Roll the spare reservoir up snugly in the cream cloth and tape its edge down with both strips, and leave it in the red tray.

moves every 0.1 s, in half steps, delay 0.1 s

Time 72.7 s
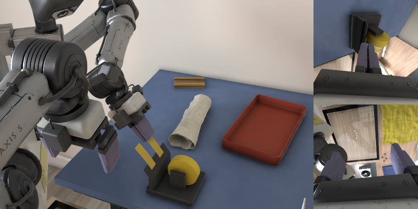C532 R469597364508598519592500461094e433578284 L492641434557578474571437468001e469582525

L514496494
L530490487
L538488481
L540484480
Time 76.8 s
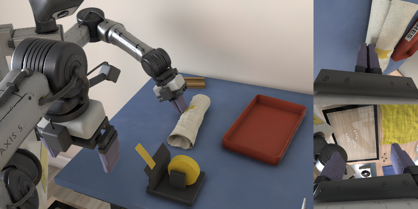C532 R469597364508598519592500461094e433578284 L518662498546587480579450465006e438608563

L500500500500500500540
L500500500500500500536
hold
hold
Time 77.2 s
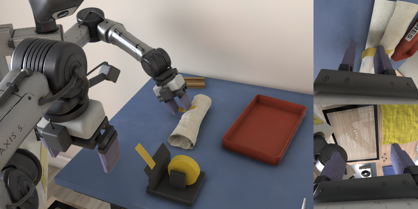C532 R469597364508598519592500461094e433578284 L517662498546587480579450465047e438608563

hold
hold
hold
hold
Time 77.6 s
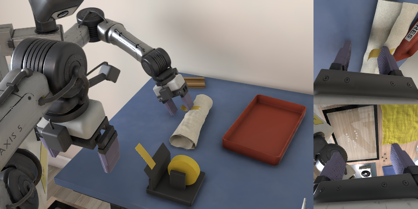C532 R469597364508598519592500461094e433578284 L517661498546587480579450465056e438608563

hold
L492482503499500499500
L484462504499500499466
L475442497499500496500
L466438480499500496500e477472503
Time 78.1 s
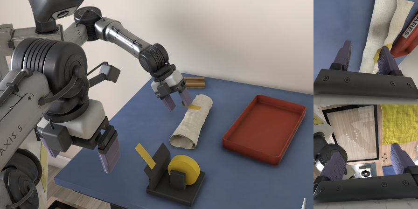C532 R469597364508598519592500461094e433578284 L515655498547586479579449465056e434606564

L460446444497500494500e499468493
L461460411497502494500e525466480
L460470393497502494500e545464469
L460470390496500493500e552460462
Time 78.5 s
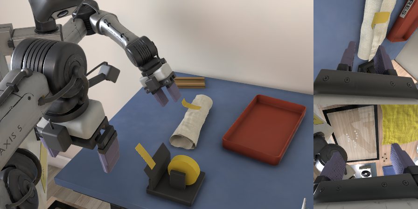C532 R469597364508598519592500461094e433578284 L506645483550583478576445466032e438599561

L459468391496500493500e558458453
L460470393496502493500e562454440
L459472391496502493500
L460474390497502494500
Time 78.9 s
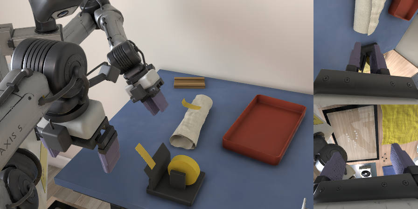C532 R469597364508598519592500461094e433578284 L498639460555580475573440467022e450589549

L460480390497500494500
L459486388
L457492390497502497500
L460498396499502499500e555460385
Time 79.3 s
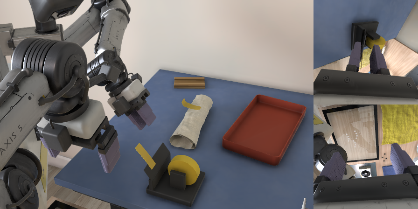C532 R469597364508598519592500461094e433578284 L489636437557578474571437468022e465580529

L467502417
L476502442
L487502470
hold
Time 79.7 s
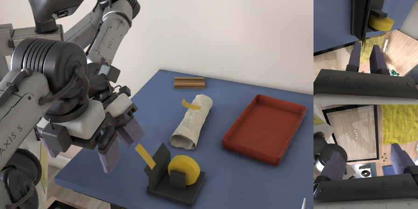C532 R469597364508598519592500461094e433578284 L484636424557578474571437468022e471575513

hold
hold
L507508499
L513516496
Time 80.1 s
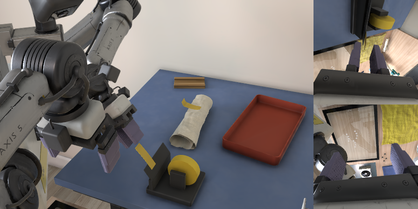C532 R469597364508598519592500461094e433578284 L484636424557578474571437468022e471576513

L516520493
L514518494
L508512497
hold
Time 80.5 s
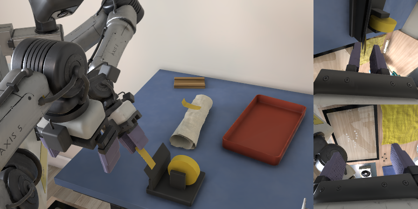C532 R469597364508598519592500461094e433578284 L487640423557578474571437468022e473578512

hold
L500500500500500500478
hold
hold
hold
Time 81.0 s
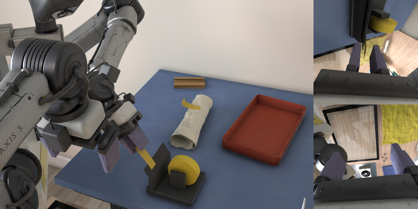C532 R469597364508598519592500461094e433578284 L487640423557578474571437468017e474579511

hold
hold
hold
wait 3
L513496493
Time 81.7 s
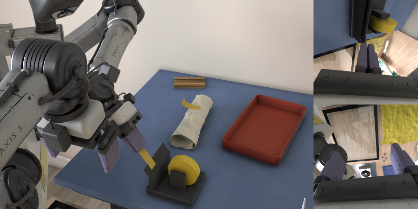C532 R469597364508598519592500461094e433578284 L487640423557578474571437468001e474579511

L525492489
L535490484
L537486483
L535480484
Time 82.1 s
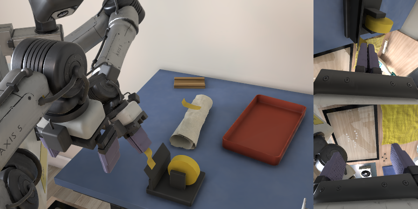C532 R469597364508598519592500461094e433578284 L492639420557578474571437467001e475579510

L531472489
L523456506499500499500
L516446527499500496500
L517466565499500496500e462492569
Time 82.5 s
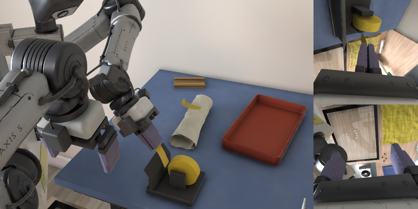C532 R469597364508598519592500461094e433578284 L498633419557578473571437468001e474578511

L523494593499500496500
L529508607497498494500
L530510609497498494500
L529510607497498494500
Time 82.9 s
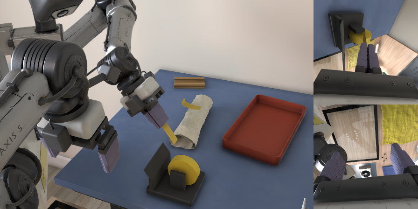C532 R469597364508598519592500461094e433578284 L503630438560575472568434469001e463583534

L529512607499498493500
L529516607499498493500e432542582
L530522603
L530530592
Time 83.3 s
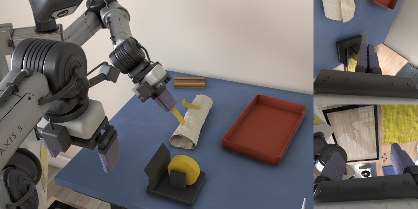C532 R469597364508598519592500461094e433578284 L509633461564572472565430471001e449592551

L529538576499500499500
L524534558
L519528541
L510516521
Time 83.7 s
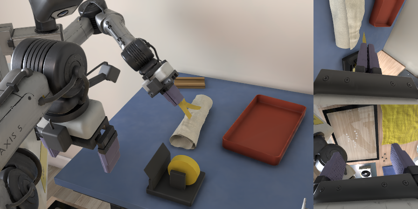C532 R469597364508598519592500461094e433578284 L514639475564571471565429471001e442600559

L503506508
hold
hold
hold
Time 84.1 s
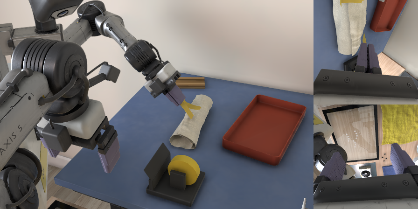C532 R469597364508598519592500461094e433578284 L515641477564571471565429471001e442601559

L503514497
L506528497
L496536501
L484534507
L476534510501498504500e490510507
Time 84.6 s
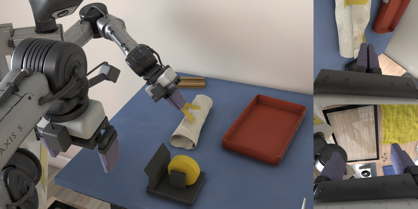C532 R469597364508598519592500461094e433578284 L515646477564571471565429471001e442604560

L476538510504500510500
L484542507510500518500
L492546503511500525500
L501542499511500528500
